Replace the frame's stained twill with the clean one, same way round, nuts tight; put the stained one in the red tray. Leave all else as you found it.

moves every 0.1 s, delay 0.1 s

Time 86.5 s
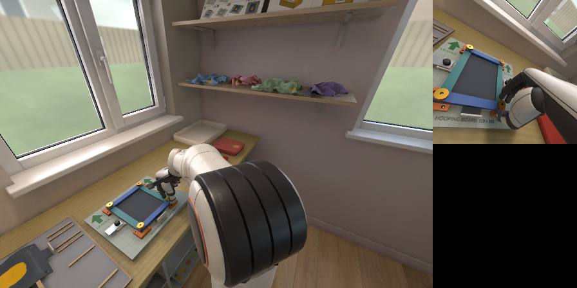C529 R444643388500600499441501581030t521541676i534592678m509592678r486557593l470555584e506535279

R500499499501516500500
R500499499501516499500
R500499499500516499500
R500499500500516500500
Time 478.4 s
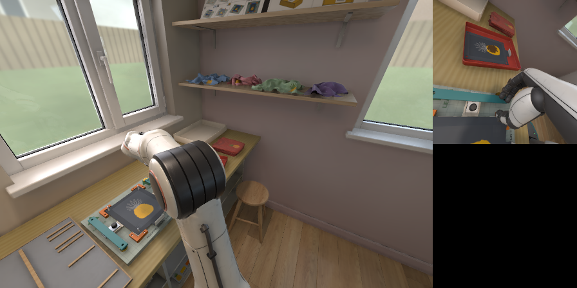C529 R443639398489599490577515562031t521541677i534592678m509593678r486557594l469555585e487542302

R492499510505484496500
R493499510505484497500
R493499509505484497500
R493501508505485497500
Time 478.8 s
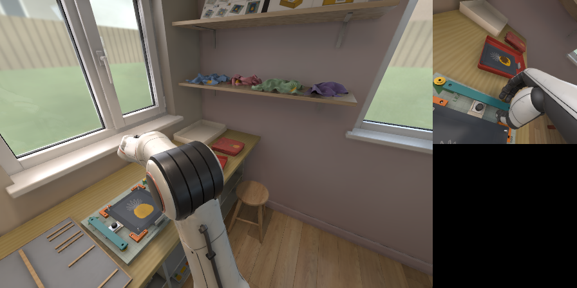C529 R439639403498600494560506580031t521541677i534592678m509593678r486557594l469555585e487541301

R495506505505488498500
R498511502504491499500
R500508500
R501502500501499501500
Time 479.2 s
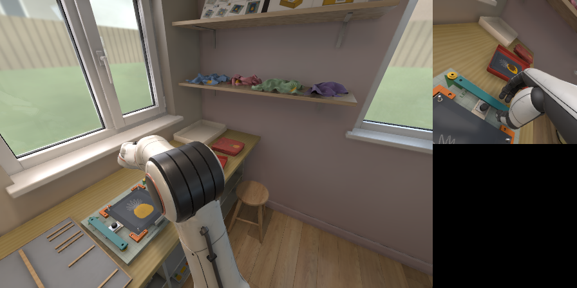C529 R438643405501600499549501587031t521541677i534592678m509593678r486557594l469555585e487541300

hold
hold
R503509500
R505517501500501500500
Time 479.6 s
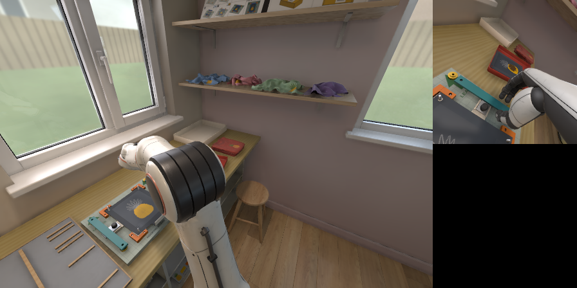C529 R438644405500600499548500588031t521541677i534592678m509593678r486557594l469555585e487541301

R504513500
hold
hold
hold
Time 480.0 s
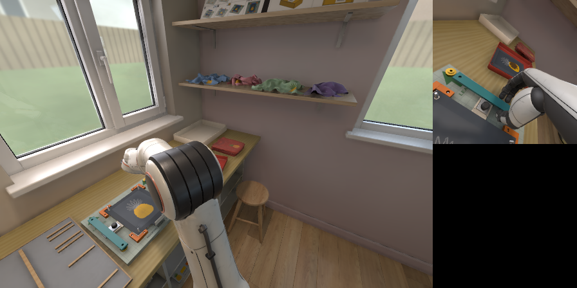C529 R439648405500600499549501587031t521541677i534592678m509593678r486557594l469555585e487542301

Rt500503500i500497500m500497500
Rt500505500i500495500m500492500
Rt500505500i500495500m500494500
Rt500505500i500494500m500495500
Rt500501500i500499500m500499500
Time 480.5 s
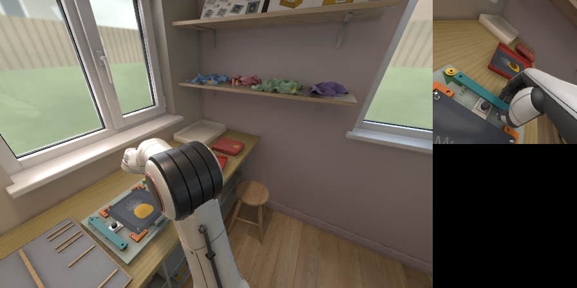C529 R439648405500600499549500587023t522544677i534588678m509588678r486557594l469555585e487542301

Rt501512497i499495498m499494498r500500498l501501498
Rt502523492i498490496m499489495r500500496l501501496
Rt503530489i498486495m499486493r500500496
Ri498486495r500500496l501501496
